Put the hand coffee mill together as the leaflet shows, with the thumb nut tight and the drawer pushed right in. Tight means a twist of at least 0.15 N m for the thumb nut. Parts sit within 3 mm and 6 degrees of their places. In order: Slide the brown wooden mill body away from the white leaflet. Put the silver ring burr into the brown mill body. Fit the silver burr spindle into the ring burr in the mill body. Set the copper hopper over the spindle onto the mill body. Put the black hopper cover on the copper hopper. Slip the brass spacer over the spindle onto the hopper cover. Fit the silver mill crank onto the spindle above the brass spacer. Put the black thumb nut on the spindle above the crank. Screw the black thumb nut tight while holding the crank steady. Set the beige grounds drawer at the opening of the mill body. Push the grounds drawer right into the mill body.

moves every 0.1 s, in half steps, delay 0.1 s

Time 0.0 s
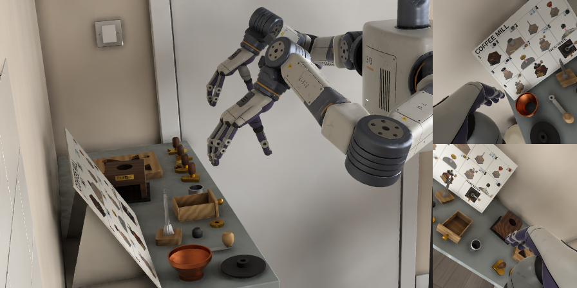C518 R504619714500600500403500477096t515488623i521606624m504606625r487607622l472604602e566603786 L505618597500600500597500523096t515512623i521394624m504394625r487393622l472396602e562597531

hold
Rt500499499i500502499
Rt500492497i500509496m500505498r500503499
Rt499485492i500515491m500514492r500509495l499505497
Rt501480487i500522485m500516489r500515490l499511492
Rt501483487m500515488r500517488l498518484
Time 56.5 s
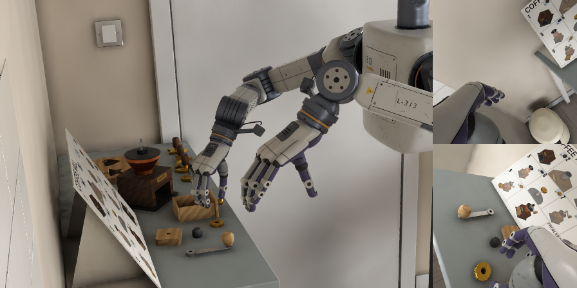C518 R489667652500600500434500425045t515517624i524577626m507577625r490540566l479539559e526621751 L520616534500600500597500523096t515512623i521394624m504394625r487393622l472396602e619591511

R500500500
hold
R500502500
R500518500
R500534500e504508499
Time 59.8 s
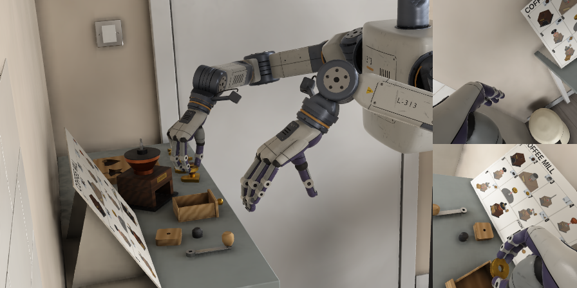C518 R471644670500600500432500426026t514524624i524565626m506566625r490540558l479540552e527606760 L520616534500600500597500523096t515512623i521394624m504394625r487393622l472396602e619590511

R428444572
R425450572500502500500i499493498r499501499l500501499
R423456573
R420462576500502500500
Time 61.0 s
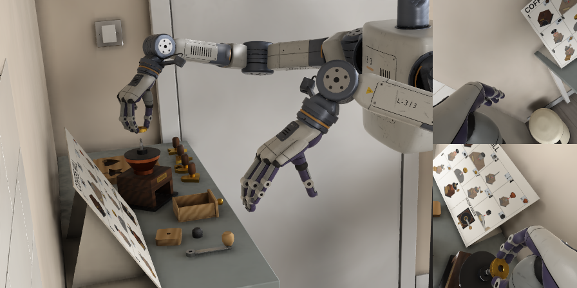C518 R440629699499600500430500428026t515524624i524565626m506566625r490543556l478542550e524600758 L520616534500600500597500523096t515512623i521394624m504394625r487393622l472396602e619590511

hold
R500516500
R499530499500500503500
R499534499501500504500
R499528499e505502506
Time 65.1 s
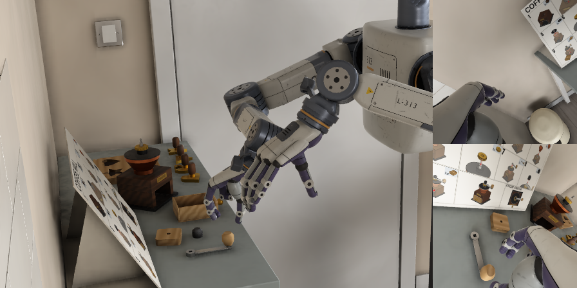C518 R496662618499600500415499553046t515517624i524577626m506577625r490540566l479539560e512615688 L520616533500600500597500523096t515512623i521394624m504394625r487393622l472396602e619591511

R500500500
R501502499t500501500i500499500m500499500
R500518497t500506499i500497499m500497499r500500499l500501499e499494499
R500534500t500501500i500499500m500499500r500500501l500501500e497490500
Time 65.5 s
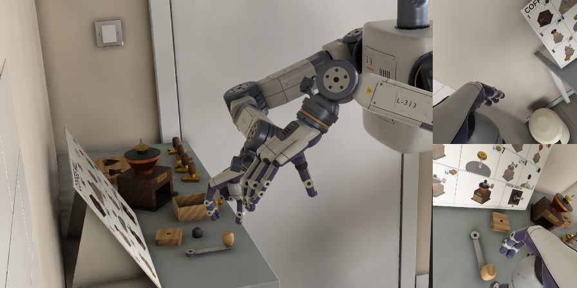C518 R496663618500600500415500552045t515517624i524577626m506577625r490540566l479539560e512615688 L520616534500600500597500523096t515512623i521394624m504394625r487393622l472396602e619590511

R500542500i500499500m500499500e497488497
R499542501t500498500r500500501l500500501e497490497
R500536500e500498497
R500530500e501504499
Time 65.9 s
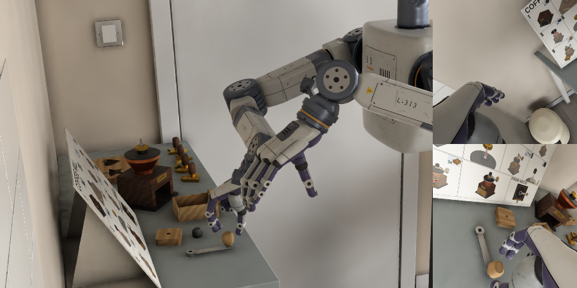C518 R496672618500600500415500552042t515518624i524575625m506575625r490540566l479539560e511613687 L520616534500600500597500523096t515512623i521394624m504394625r487393622l472396602e619590511

R500518500e503508500
Re501504501
hold
hold
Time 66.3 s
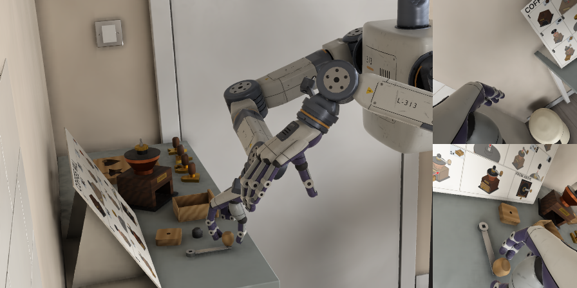C518 R496675618500600500415500552042t515518624i524575625m506575625r490540566l479539560e512614687 L520616534500600500597500523096t515512623i521394624m504394625r487393622l472396602e619590511

R500502500t500505500i500495500m500495500
R500502500500498500500
Ri500495500m500495500
R500500500500502500500t500503500i500495500m500495500
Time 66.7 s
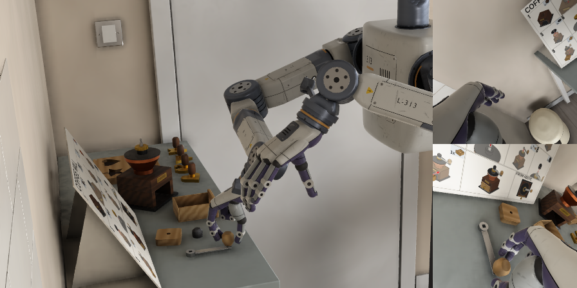C518 R496675618500600500414500552033t515522624i524570625m506570625r490540566l479539560e512614687 L520616534500600500597500523096t515512623i521394624m504394625r487393622l472396602e619590511

Rt500503500i500495500m500495500
Rt500503500i500495500m500495500
Rt500504500i500495500m500495500
Rt500504500i500495500m500495500
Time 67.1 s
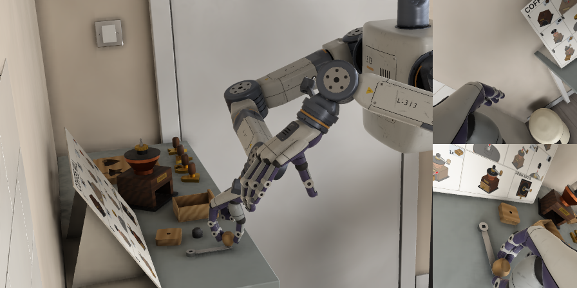C518 R496675618500600500415500553024t515525624i524565626m506565625r490540566l479539560e512614687 L520616534500600500597500523096t515512623i521394624m504394625r487393622l472396602e619590511

Rt500499500i500499500m500499500
Rt500506499i500497499m500498499r500500499l500500499
Rt501512497i499495498m500495497r500500497l500500497
R500498500t501517496i499493498m499493497l501500497
R500490500t501515496r500500497
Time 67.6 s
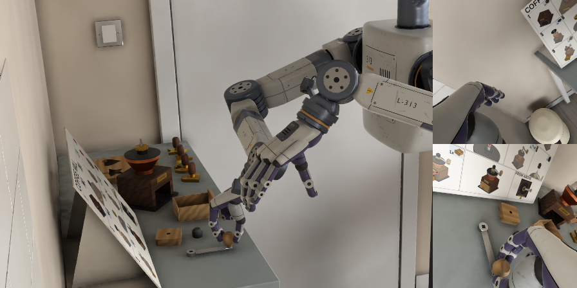C518 R496675618500600500415500553021t515527624i524563625m506563625r490540564l479539557e512614687 L520616534500600500597500523096t515512623i521394624m504394625r487393622l472396602e619590511

R498478504t501516496i499492498m500493498r500500497l501501498
R491460522500498500500t501515496m500492497r500500497l501500498e485468525
R482446546500494500500r500500497l500500498e475444547
R473438568500492500500r500500497l500500498e473432574
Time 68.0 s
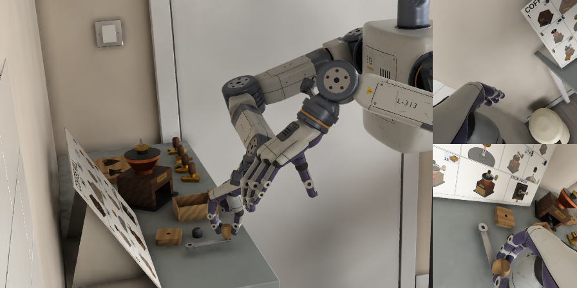C518 R494667623500600500414500551021t515527624i524563626m506563625r490540561l479540555e509608692 L520616533500600500597500523096t515512623i521394624m504394625r487393622l472396602e619590511

R468438584500492500500e476420587
R464438590500492500500r500501497l500501498e486430597
R465442592500492500500e497448603
R463444593500490500500e505456604
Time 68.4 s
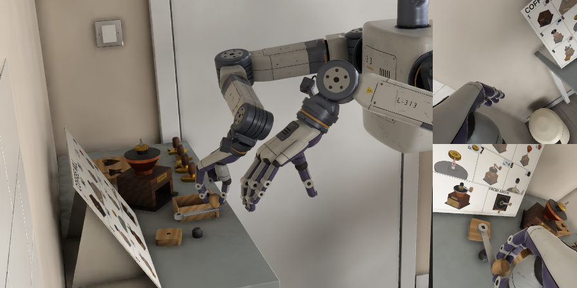C518 R487655641499600500411500546020t515527624i524563626m506563625r490541558l479541553e506594712 L520616534500600500597500523096t515512623i521394624m504394625r487393622l472396602e619590511

R463448593501490499500r499501499l500501498e513458602
R463448593501492499500
R463448596500492500500
R465452598500492500500m500493497r500502499
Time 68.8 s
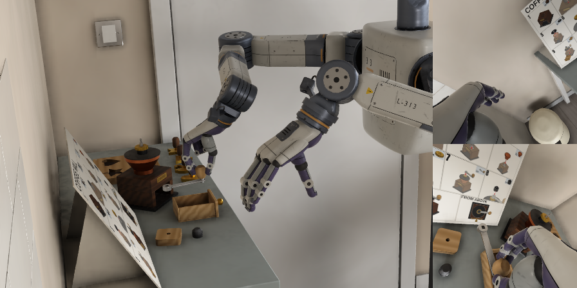C518 R479644661500600500408500540020t515527624i524563626m506563625r490541557l478542551e510587734 L520616533500600500597500523096t515512623i521394624m504394625r487393622l472396602e619591511

R463452596500490500500e543474594
R460452596500490500500e548472591
R462454597500492500500e551488586
R463456599500492500500
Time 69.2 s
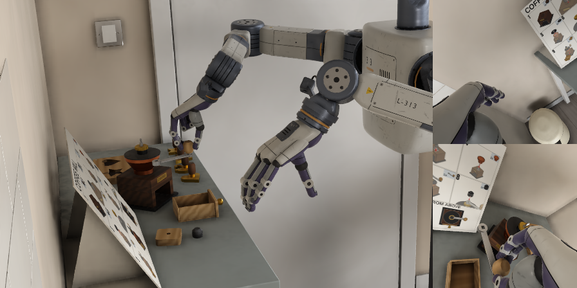C518 R471634681500600500406500534021t515527624i524563626m506563625r490543556l478542551e520583753 L520616534500600500597500523096t515512623i521394624m504394625r487393622l472396602e619590511

R462458600500492500500
R460460599501492501500
R462462597501492501500
R469474585500492500500
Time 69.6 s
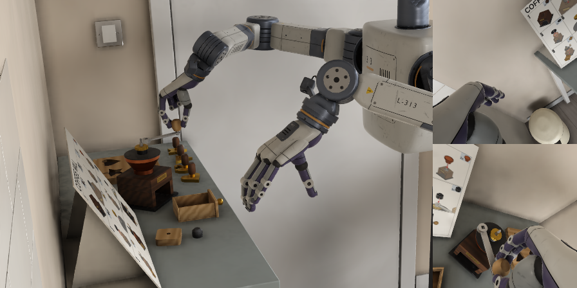C518 R463626702500600500404500528021t515527624i524563626m506563625r490543556l478542551e531583766 L520616534500600500597500523096t515512623i521394624m504394625r487393622l472396602e619590511

R477488564500494500500
R486498535
R492500512
Rt502515496i498491497
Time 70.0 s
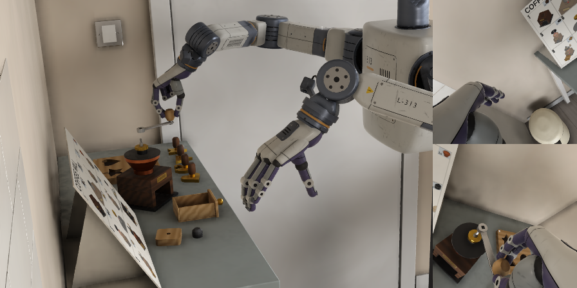C518 R460624711500600500403500525021t515527624i524563626m506563625r490543556l478542551e535583770 L520616534500600500597500523096t515512623i521394624m504394625r487393622l472396602e619590511

hold
hold
R503504500499500501500
R501508499
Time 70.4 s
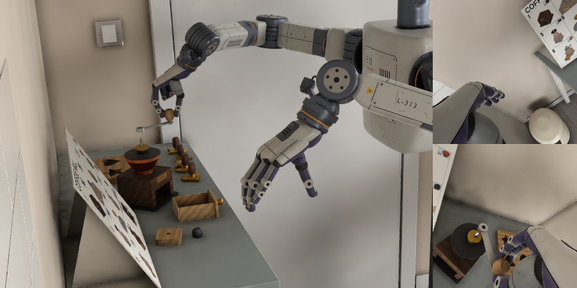C518 R460624711500600500403500525021t515527624i524563625m506563625r490543556l478542551e535583771 L520616534500600500597500523096t515512623i521394624m504394625r487393622l472396602e619590511

R500516500497500503500
R500518500497500503500
R501516501497500503500
R501512501497500503500
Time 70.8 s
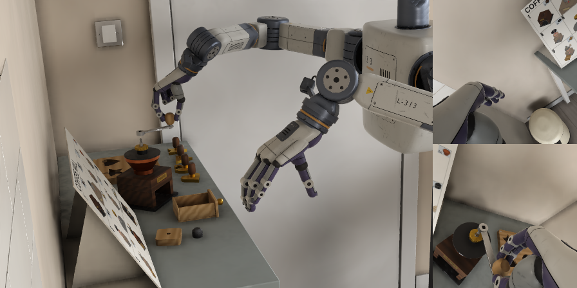C518 R460628711498600498403499525021t515527624i524563625m506563625r490543556l478542551e536585772 L520616534500600500597500523096t515512623i521394624m504394625r487393622l472396602e619590511

R500514500
R500516500
R502518496500506500500e495494494
R505518493500510500500e492498494
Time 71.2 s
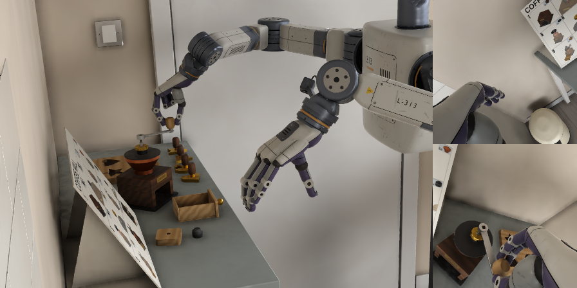C518 R460631710497600497404498527021t515527624i524563625m506563625r490543556l478542551e537585772 L520616534500600500597500523096t515512623i521394624m504394625r487393622l472396602e619591511

R505512490500510500500e490502493
R503512494500508500500e493504495
R499508501500496500500e503502503 Le501498499
R494504511500484500500
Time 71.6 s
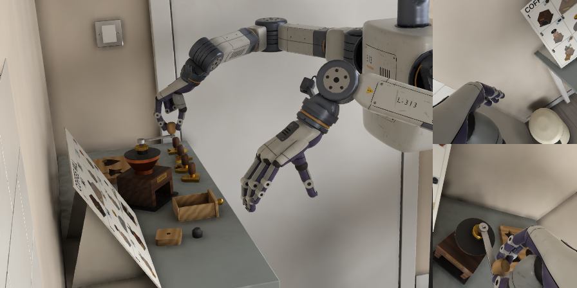C518 R460634709497600497405498530021t516527624i524563625m506563625r490543556l478542551e535586771 L520616533500600500597500523096t515512623i521394624m504394625r487393622l472396602e619589511

R492502515500480500500
R494500514500482500500
R498502504500496500500
R505504493500510500500
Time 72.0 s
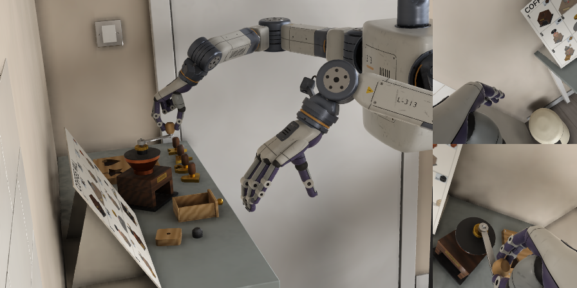C518 R459634712498600497402498520021t516527624i524562625m506563625r490543556l478542551e538586773 L520616534500600500597500523096t515512623i521394624m504394625r487393622l472396602e619590511

R505504490500512500500
hold
R500502500
hold
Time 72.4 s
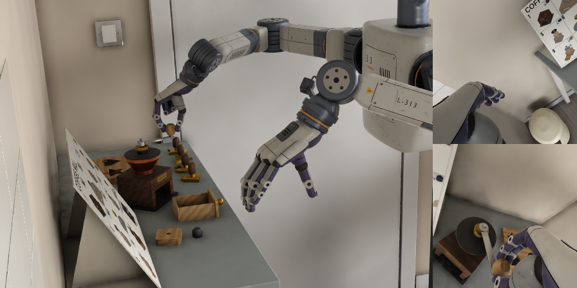C518 R460635711498600497403498525021t516527624i524563625m506563625r490543556l478542551e537586772 L520616533500600500597500523096t515512623i521394624m504394625r487393622l472396602e619590511

hold
hold
R500498500500498500500t500512497i499493498m500495499
Rt500504499i500498499m500498499
Rt500499500i500501500m500501500
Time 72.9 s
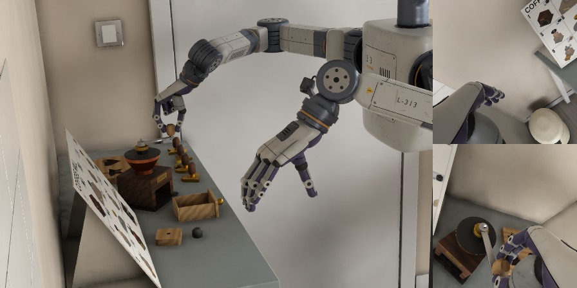C518 R460635711498600497403498524021t515527624i524563625m506563625r490543556l478542551e537586772 L520616534500600500597500523096t515512623i521394624m504394625r487393622l472396602e619590511

R500494500t500497500i500503500m500503500
R501476499500502500500t500495500i500505500m500505500
R502458496500500500500t500491500i500512500m500511500r500498503l500499503
R505460476500488500500t500495500i499509500m500509500r500497504
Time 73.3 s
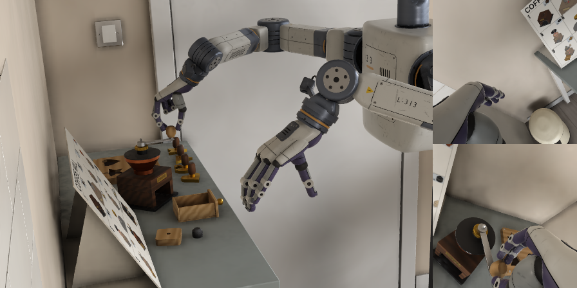C518 R460632711497600497403498525029t515523624i524567625m506567625r490543556l478542551e537585772 L520616534500600500597500523096t515512623i521394624m504394625r487393622l472396602e619590511

R509472454500476500500t500498500m500505500r500499505l501498506
R514496438501466499500r500499503l500499503
R514512435501462499500e488498490
R515524437500462500500r500500502l500500502e488502490
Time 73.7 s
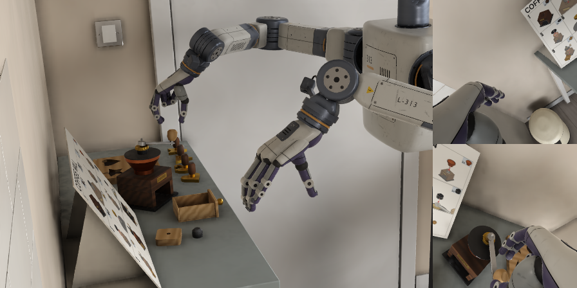C518 R462628701498600497400499507041t515519624i523575626m506574625r490541561l478539556e534584770 L520616534500600500597500523096t515512623i521394624m504394625r487393622l472396602e619590511

R514528438500462500500i500499500r500500502e486504488
R514532438500462500500r500500502
R514534441500462500500r500500502l501500502
R514534441500462500500r500500502
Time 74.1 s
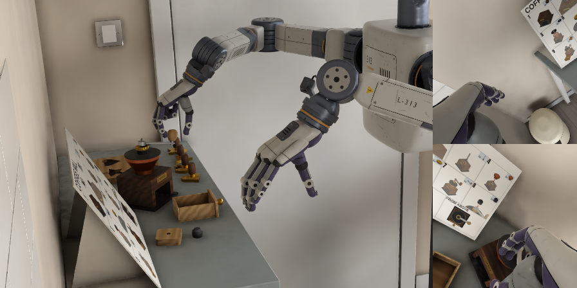C518 R465633688499600498402499479040t515519624i523574626m506574625r490540564l478539558e531586767 L520616534500600500597500523096t515512623i521394624m504394625r487393622l472396602e619590511

R514536441500462500500r500500502
R514536441500462500500
R514536441500462500500
R514536441500462500500e477508475
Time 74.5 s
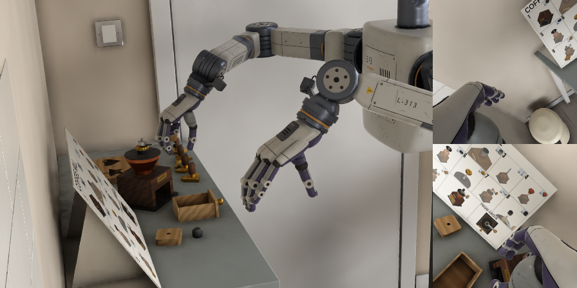C518 R468641676500600498412499453040t515519624i523574626m506574625r490540566l479539559e526589762 L520616534500600500597500523096t515512623i521394624m504394625r487393622l472396602e619590511

R512538443500462500500
R514538444500462500500
R514538444500462500500
R514538444500462500500
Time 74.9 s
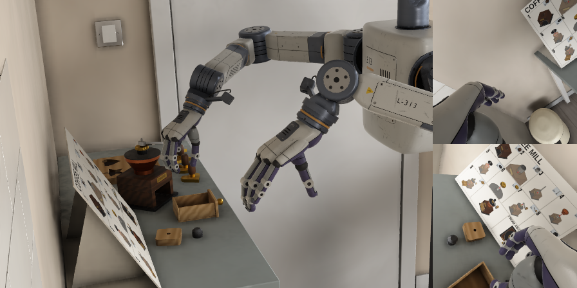C518 R471649663500600499428499430040t515519624i523574626m506574625r490540566l479539559e521591756 L520616534500600500597500523096t515512623i521394624m504394625r487393622l472396602e619590511

R514540444500462500500
R514540444501462501500
R512540445501462501500e475516455
R512540445500464500500e477516454
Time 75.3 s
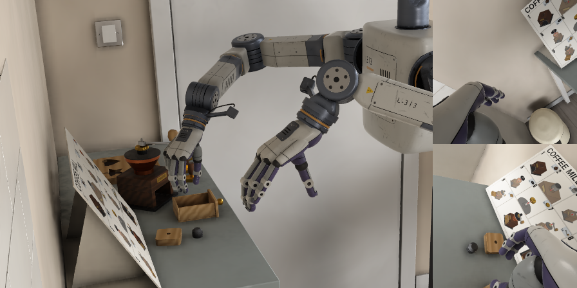C518 R474657652500600500450500413040t515519624i523574626m506574625r490540566l479539559e516595747 L520616534500600500597500523096t515512623i521394624m504394625r487393622l472396602e619590511

R512540445499464501500
R512538448499464501500
R510532455500468500500
R507520472500482500500
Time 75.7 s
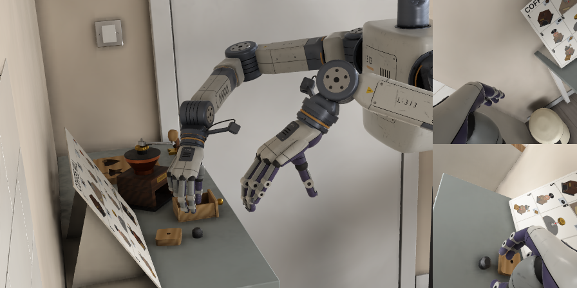C518 R476665641500600500474500403040t515519624i523574626m506574625r490540566l479539559e512600737 L520616534500600500597500523096t515512623i521394624m504394625r487393622l472396602e619590511

hold
hold
hold
hold
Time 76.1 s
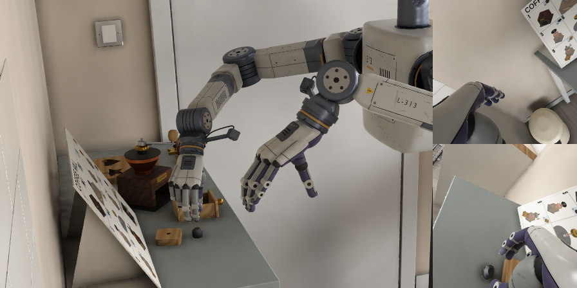C518 R477667638500600500480500402040t515519624i523574626m506574625r490540566l479539559e512601736 L520616534500600500597500523096t515512623i521394624m504394625r487393622l472396602e619590511

R500518500
R500536500t500501500
R499544501500498500500
R497542500
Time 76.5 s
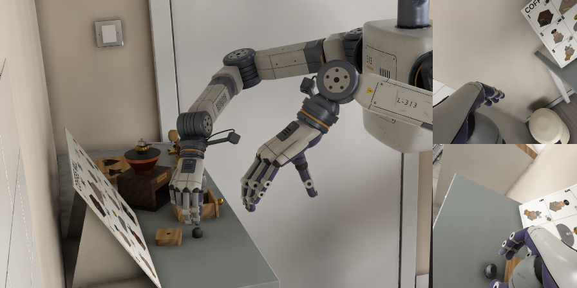C518 R477672638500600500480500402040t515519624i523574626m506574625r490540566l479539559e512604735 L520616534500600500597500523096t515512623i521394624m504394625r487393622l472396602e619590511

R500538500e500512494
R501532499
R500516500
R500506500
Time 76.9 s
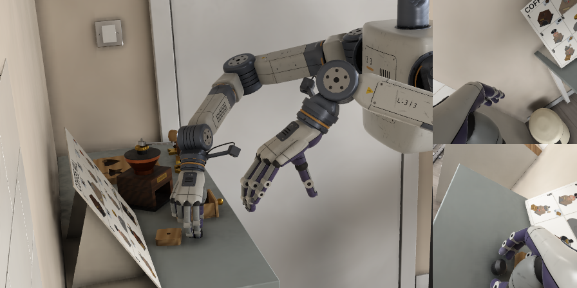C518 R477679638500600500480500402039t515520624i523574626m506574625r490540566l479539559e512607734 L520616534500600500597500523096t515512623i521394624m504394625r487393622l472396602e619590511

hold
hold
Rt500504500i500495500m500495500 L495500524508498503500t500495501i500505501m500506500r500506500l500504502
R500502500500498500500 L488502549517498506500t500489501i500512501m500512500r500512500l500509505
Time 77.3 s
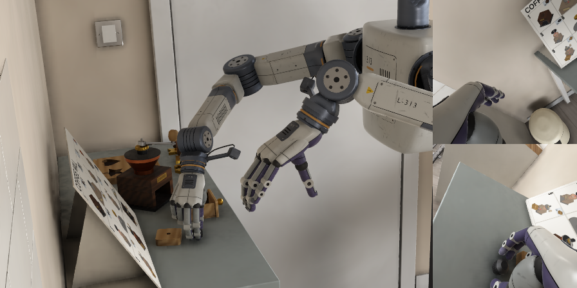C518 R477679638500600500480500402037t515521624i523573626m506573625r490540566l479539559e512607734 L520616535499600502597500524096t515511623i521396625m504395625r487395622l472397603e619590511

Rt500504500i500495500m500495500 L481502577525496510500t500487501i500514501m500512500r500512500
R500502500500502500500t500504500i500495500m500495500 L476504595531496510500t500487500i500511500m500512500r500512500l501506503
Ri500495500m500495500 L476504604535496511500t500488500i500511500m500512500r500512500l501509503
Rt500504500i500494500m500495500 L474504605536494513500t500488500i500511500m500512500r500512500l501510502
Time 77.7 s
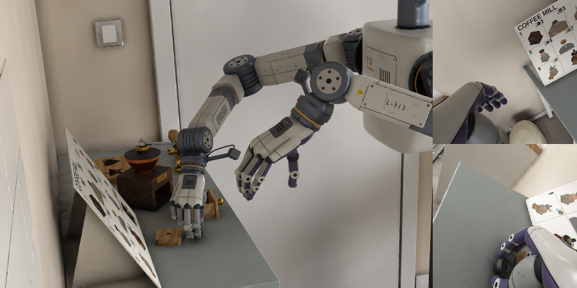C518 R477680638500600500480500402025t515526624i523566626m506566625r490540566l479539559e512607734 L515616555492597522596502526068t515494624i521412626m504411625r488411622l473407608e614593511

Rt500504500i500494500m500495500 L474504602535494514500t500487500i500511500m500512500r500512500l500511501
Rt499504500i500494500m500495500 L474504605533494513500t500489500i500512500m500512500r500512500l500513500
Rt499499500i500499500m500495500 L474504605535496511500t500490500i500512500m500512500r500512500l500512500
Rt500501499i500498499m500499499 L476506607536496513500t500491500i500513500m500512500r500512500l500513500
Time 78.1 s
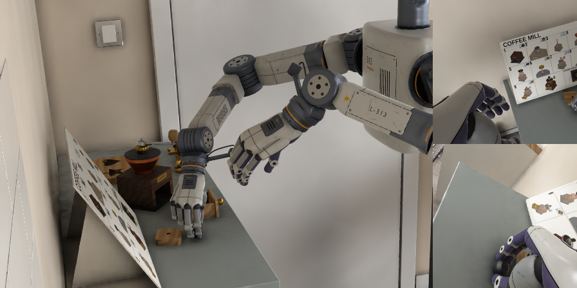C518 R477679638500600500480500402019t515527625i524561626m506561626r490540566l479539559e512607734 L509617577482587545595504531038t515480624i521427626m504427625r488427622l473424609e604598513

R499498501t501508498i500495498m500498498r500500499 L476506604535494514500t500491500i500512500m500512500r500512500l500512500
R500496500t502514497i499493498m500497498r500500497l500500497 L474506605535494514500t500490500i500506500m500505500r500505500l500510500e443540520
R499488501t501512498i499495499 L473506606536494513500t500496500i500505500m500505500r500505500l500505500
R497480506t501511497i499494498m500495498r500500497l501500497 L474508608535494511500t500496500l500502500
